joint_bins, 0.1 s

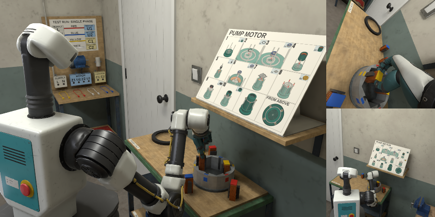R joints 34 15 117 22 -107 -19, 534 -282 138, 10 -19 -98, 90 44 1, 26, tips 15 25 124, 24 67 125, 6 67 125, -10 42 56, -22 42 51. Torso joints 326. Base. Camera -445 -608 693, 84 43 -33, 45 -89 -1

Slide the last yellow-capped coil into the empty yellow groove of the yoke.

124 128 127 127 133 127 31 128 128 128 128 128 128 128 128 128 128 128 128 128 128 128 128 128 128 128
